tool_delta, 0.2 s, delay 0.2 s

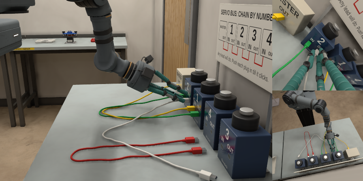R 161 334 963, 88 47 6, 47 -88 2, 19. Base. Camera 1195, 0 31 95, 100 1 0

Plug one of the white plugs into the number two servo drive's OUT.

R500499497500500500517 B500500500
